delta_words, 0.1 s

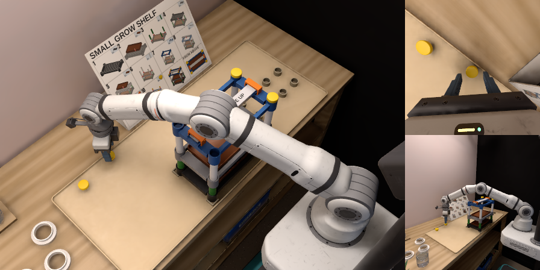R -293 1233 758, 0 100 0, -1 0 100, 50. Base. Camera 1286, 0 83 55, 100 0 0

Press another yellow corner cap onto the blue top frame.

R right 0 tipaway 0
